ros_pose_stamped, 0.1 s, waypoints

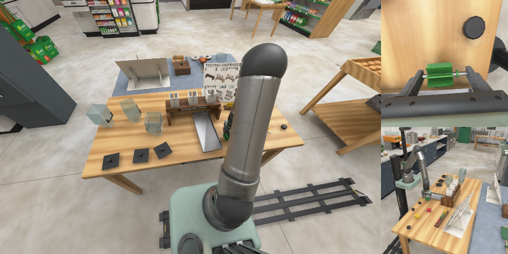R 407 -172 40, 0 0 -100, -100 -6 0, 83. Base. Camera 6 138 741, 59 -10 -80, -16 -99 0
pose: {position: {x: 0.4066, y: -0.1721, z: 0.0395}, orientation: {x: 0.727, y: -0.686, z: 0.002, w: 0.002}}
gripper: {position: 0.0832}
base: {forward: 0.0000, left: 0.0000, turn_left: 0.000}

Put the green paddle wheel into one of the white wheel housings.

pose: {position: {x: 0.4356, y: -0.1653, z: 0.1037}, orientation: {x: 0.729, y: -0.685, z: 0.000, w: 0.000}}
gripper: {position: 0.0733}
